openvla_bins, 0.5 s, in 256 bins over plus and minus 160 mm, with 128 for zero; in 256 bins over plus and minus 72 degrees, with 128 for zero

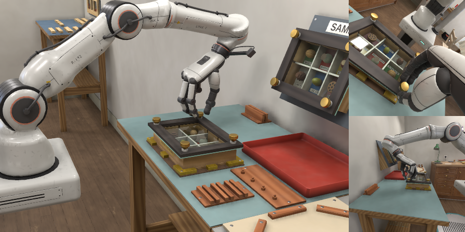R 88 -19 1441, -2 94 35, -89 15 -44, 29, tips 21 42 176, 34 92 178, 9 94 178, -15 60 82, -31 58 74. Base. Camera 555, 1 -94 -33

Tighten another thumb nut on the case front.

126 128 129 129 33 94 59 129 128 128 127 128 128 128 126 128 129 126 130 128 127 132 128 128 128
